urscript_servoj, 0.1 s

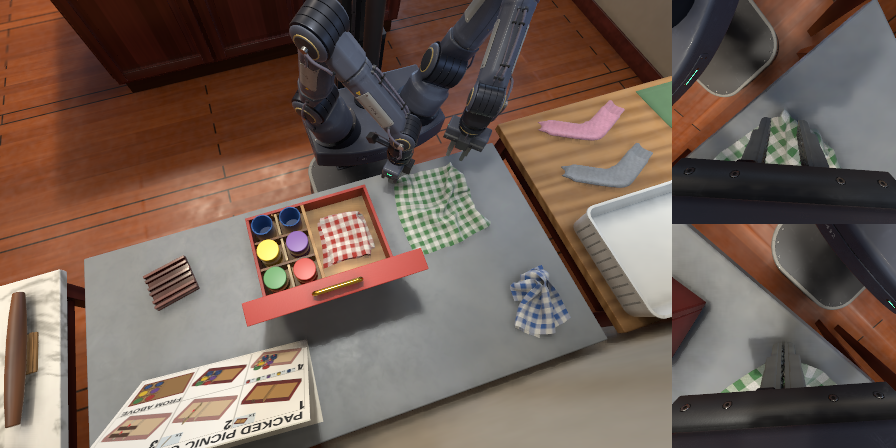R joints -40 29 -4 124 -22 42 9, 309 -37 820, 0 0 -100, -71 70 0, 2. L joints -19 9 -1 128 -24 53 -10, 311 157 867, 0 0 -100, 70 71 -1, 30. Torso joints 410. Base. Camera 758 -345 1730, -36 10 -93, 30 95 -2
servoj([-0.6988, 0.4984, -0.0715, 2.1569, -0.3785, 0.7333, 0.1566]) # right
rq_move(251) # right
servoj([-0.3401, 0.1499, -0.0119, 2.2334, -0.4119, 0.9198, -0.1742]) # left
rq_move(186) # left
set_torso([0.410])
set_base([0.000, 0.000, 0.0000])

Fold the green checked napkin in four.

servoj([-0.6982, 0.4990, -0.0717, 2.1561, -0.3781, 0.7334, 0.1566]) # right
rq_move(255) # right
servoj([-0.3561, 0.1275, 0.0085, 2.1180, -0.3710, 1.0589, -0.2062]) # left
rq_move(93) # left
set_base([0.000, 0.000, 0.0003])
